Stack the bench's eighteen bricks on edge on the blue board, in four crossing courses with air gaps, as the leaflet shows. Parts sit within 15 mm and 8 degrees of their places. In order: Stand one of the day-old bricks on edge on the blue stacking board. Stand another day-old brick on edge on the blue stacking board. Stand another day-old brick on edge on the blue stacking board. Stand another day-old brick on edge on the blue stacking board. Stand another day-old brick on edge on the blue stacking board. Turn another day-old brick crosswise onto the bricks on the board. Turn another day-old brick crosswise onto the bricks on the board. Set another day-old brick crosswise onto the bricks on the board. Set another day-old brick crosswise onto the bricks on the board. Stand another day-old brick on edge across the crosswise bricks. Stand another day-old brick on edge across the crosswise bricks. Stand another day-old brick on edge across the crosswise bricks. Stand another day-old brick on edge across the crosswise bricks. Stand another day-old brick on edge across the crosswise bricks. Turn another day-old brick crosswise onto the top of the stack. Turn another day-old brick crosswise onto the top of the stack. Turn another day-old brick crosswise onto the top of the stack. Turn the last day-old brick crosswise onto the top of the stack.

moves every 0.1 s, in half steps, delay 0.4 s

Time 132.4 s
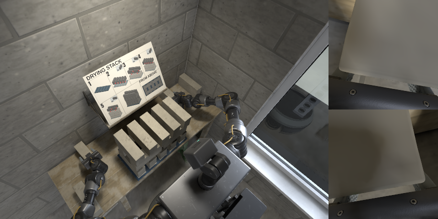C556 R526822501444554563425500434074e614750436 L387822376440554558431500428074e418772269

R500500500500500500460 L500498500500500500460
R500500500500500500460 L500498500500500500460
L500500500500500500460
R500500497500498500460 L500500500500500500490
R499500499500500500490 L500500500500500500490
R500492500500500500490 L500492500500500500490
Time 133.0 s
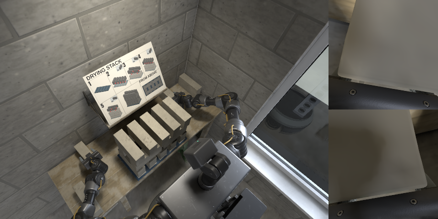C556 R526823501444554563425500434074e614750436 L387823376440554558431500428074e418772269

R500476500500500500490 L500476500e491486498
R503450497 L501450496501502501500e485478489
R507418493500498500500 L504418490e479470481
R516382482503494503500e550434505 L507386474506504503500e475462462
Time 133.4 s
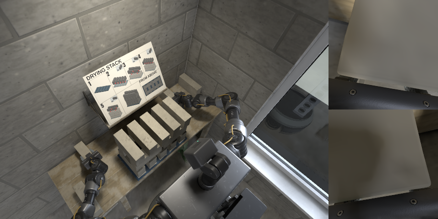C556 R526823501444554563426500433060e614750436 L387823376440554558431500428060e418772269

R531354469505490507500 L518362454506510503500e473454446
R540354458505488507500 L522360439506516503500e473448432
R540362456506486505500 L527364438507520504500e472440429
R536374454504482504500 L530374443507524507500e474434433
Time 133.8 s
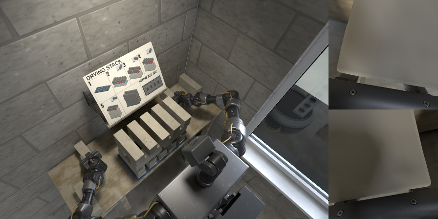C556 R526819501445557561426500433059e617746436 L387819376441557558430499429060e416769267

R534372453503480506500 L537374447506526505500e474428439
R534372450505478507500 L544376448507528504500e480422444
R533370446506478505500 L554376452507532504500e485424446
R531372445506476505500 L559376459507536504500e489426450
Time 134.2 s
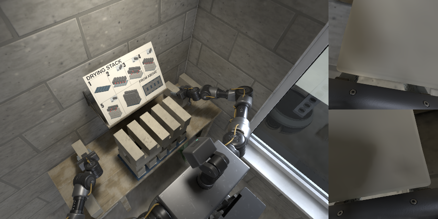C556 R533797494440557556432500427060e631733434 L392797366448557563423500436060e411760255

R528372442505474507500 L565378467506538503500e491432459
R524372441505472507500 L568376475507538504500e494434473
R523372439506472505500 L573376482507538504500e494440486
R521374438506472505500 L573376488507538504500e493444499
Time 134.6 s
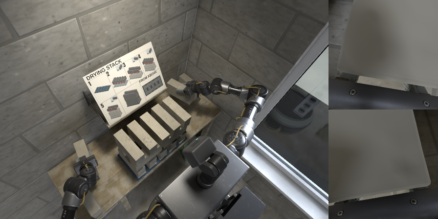C556 R540776485432557546443499418060e645723428 L400777356462556573411500454060e407746244

R517376437505470507500 L575378492506538503500e490444505
R513388438505470507500 L572386498507536504500e492446515
R510410436505470507500 L572400501509534502500
R508438432503470506500 L572424504507534501500
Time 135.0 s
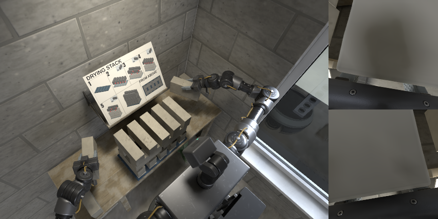C556 R545756473425557533460499408060e653718422 L414758351483556581402501479060e405733239

R506460425503464506500 L580450507507536501500
R503472422503462506500 L586470513507538501500
R499478421503460506500 L592476518506538500500
R493478415502460504500 L597480521503540500500
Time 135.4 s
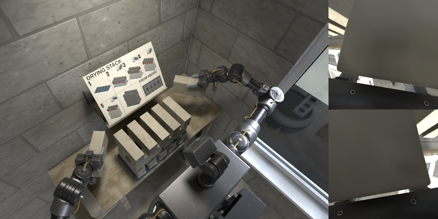C556 R548738462419556516479499402060e656715419 L428739351504556583400501505060e404723242

R489478414502460504500 L602478522504540501500
R483478414502460504500 L606482526506540500500
R477478412502458504500 L613482530504540498500
R470478411502458504500 L613482533503538497500
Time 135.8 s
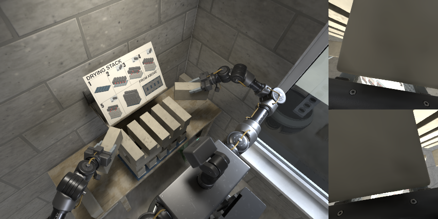C556 R548736449417556498501499400060e658715418 L442735354523555580404501527060e402723250

R462480411502460504500 L612484534501534499500
R452480410502460504500 L598486529503528500500e519492595
R443482408502462504500 L578494522503520500500e519500577
R442484415500466503500e427492545 L550498513503512500500e515504549
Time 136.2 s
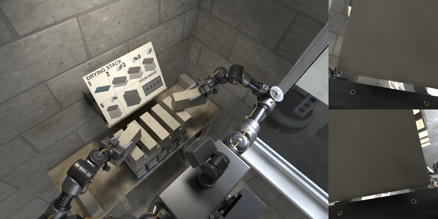C556 R545735433421555475529498404060e654715421 L462734361544555571415500553060e402724268

R448490432500476503500e437492534 L527502503501506499500e507512525
R464494456500484503500e454494523 L511504497e502510507
R480500474e472502513 L508510491e497516494
R495502485500496503500e489504506 L507512490503500500500e498516493
